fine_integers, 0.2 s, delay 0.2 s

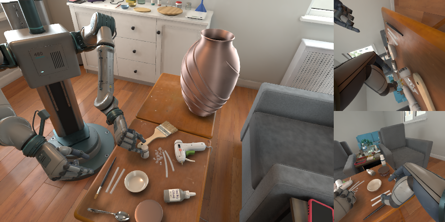R 759 -76 129, 13 74 -66, 99 -16 0, 23, tips 15 18 122, 15 77 123, 6 36 87, -9 31 78, -18 32 70. L 746 122 63, 67 60 -43, -67 74 -2, 18, tips 15 -22 122, 15 -73 123, 7 -36 86, -9 -32 78, -18 -32 70. Camera 1169 -124 661, -57 49 -65, 62 78 5
75926,-7602,12939,-18764,-15943,-8528,2344,1459,1799,12201,1518,7694,12310,637,3592,8659,-866,3126,7820,-1814,3216,7022,74648,12162,6278,-7454,19055,4459,1751,1542,-2218,12180,1526,-7349,12322,662,-3589,8606,-893,-3153,7833,-1803,-3219,6984

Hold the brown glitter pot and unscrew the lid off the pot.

75925,-7591,12962,-18768,-15945,-8529,2378,1464,1782,12202,1508,7743,12296,638,3588,8582,-869,3097,7744,-1761,3192,7023,73596,11172,9419,-7447,19052,4471,1730,1559,-2200,12177,1549,-7383,12276,661,-3597,8623,-899,-3131,7771,-1768,-3253,7061
